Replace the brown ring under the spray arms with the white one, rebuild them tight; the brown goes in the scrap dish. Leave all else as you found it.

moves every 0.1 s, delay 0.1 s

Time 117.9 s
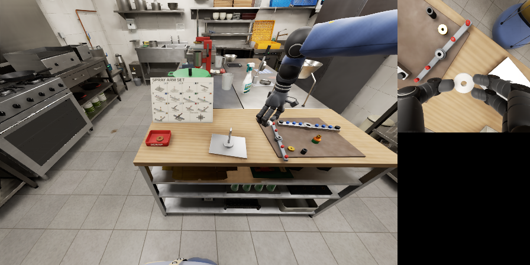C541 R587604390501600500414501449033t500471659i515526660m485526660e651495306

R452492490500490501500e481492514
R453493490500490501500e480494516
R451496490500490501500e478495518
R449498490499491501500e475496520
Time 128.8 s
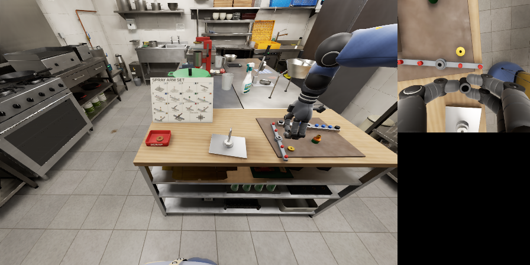C541 R604607372501600500479500402010t500482658i515514660m485514660e667497285

R447490507e476489528
R447489507e474489529
R447489507e473490528
R445490508e470490529
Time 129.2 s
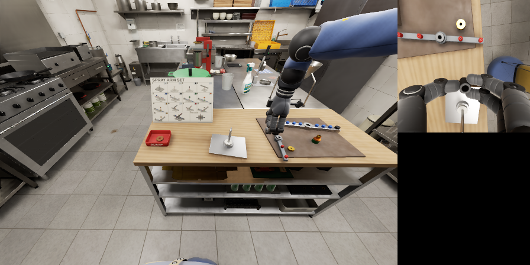C541 R582603375501600500479500402010t500482658i515514660m485514660e655491298

R445492508e469492529
R446494508e469495529
R446497507e468497529
R451499506e470498526
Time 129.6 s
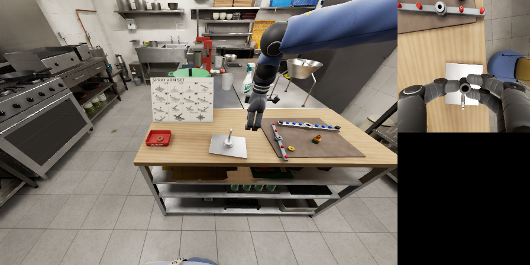C541 R558601379501600500479500402010t500482658i515514660m485514660e641485311

R457500505e473500523
R467499504e480501517
R478499503
R489499501
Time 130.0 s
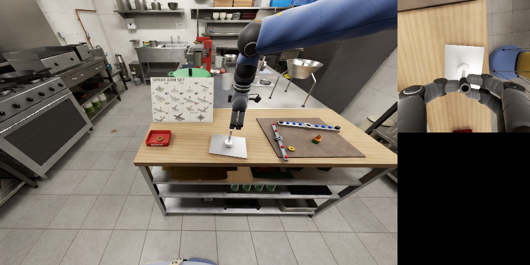C541 R542601382501600500479500402010t500482658i515514660m485514660e628484321

Rt500504499i500495497m500494496
hold
hold
R499504499
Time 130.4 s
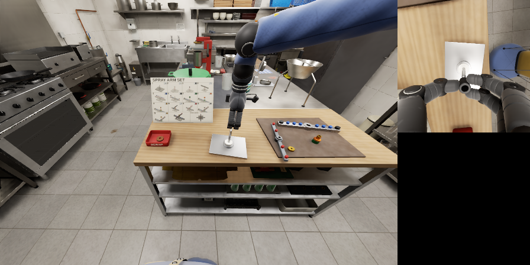C541 R541601382500600500479500402010t500482658i515514660m485514660e626484322

R499509499
R499513499
R499514499
R499518499
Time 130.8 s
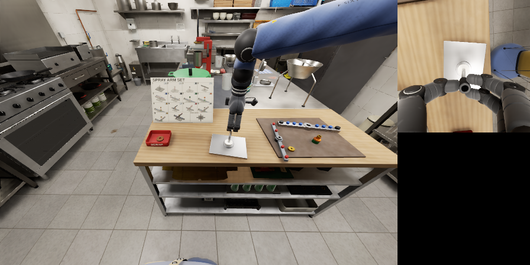C541 R541605382500600500479500402010t500481658i515514660m485514660e627486324

R499522499
R499527499e500515509
R499531499
R499532498
